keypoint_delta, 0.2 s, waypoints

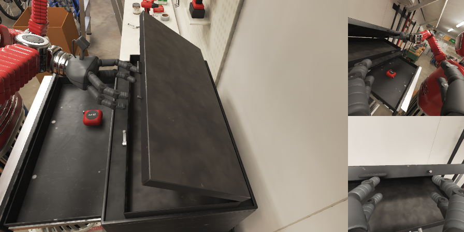R -94 377 408, 95 28 -12, -9 -11 -99, 99, tips 19 -58 147, 18 58 146, -18 58 146, -18 -58 146. L -454 355 841, 44 10 -89, -81 -39 -44, 126, tips 18 74 147, 18 -74 147, -18 -74 147, -18 74 147. Camera 684, 6 77 64, 100 -7 0

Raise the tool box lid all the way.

R538468498503483509505485499t501499500i500501500m500500500r500499500 L500500500
